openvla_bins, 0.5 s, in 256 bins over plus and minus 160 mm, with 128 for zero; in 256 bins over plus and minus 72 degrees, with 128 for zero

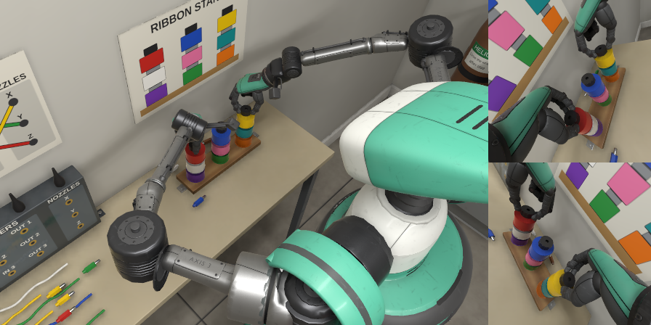R 7 -156 1270, -6 60 79, -96 -25 12, 25, tips 14 27 124, 23 67 125, 6 68 125, -10 42 56, -22 42 51. L -134 -50 1178, -7 60 79, 13 80 -59, 26, tips 15 -25 124, 24 -66 125, 6 -67 126, -10 -43 57, -22 -41 52. Base. Camera 1081, 7 -60 -80

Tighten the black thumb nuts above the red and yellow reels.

128 127 129 124 173 187 28 128 128 128 128 128 128 128 128 128 128 128 128 128 128 128 127 127 128 123 172 186 29 128 126 127 128 128 128 128 128 128 128 128 129 128 128 128 128 128 128
